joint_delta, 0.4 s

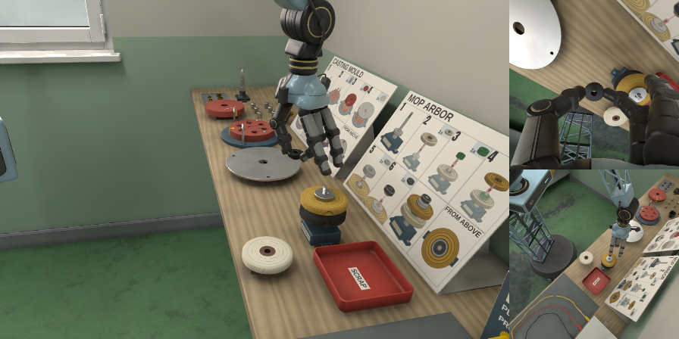R joints 3 43 -4 104 6 34 73, 716 -67 1017, -1 1 -100, 10 -99 -1, 29, tips 0 -27 176, 30 95 177, 0 25 178, -30 106 172. Torso joints 679. Base. Camera 137 -635 1372, 56 69 -45, 78 -62 2

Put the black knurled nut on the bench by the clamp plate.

R393514380498648515878485t500510497i500500500m500485495r500502499 B500500500
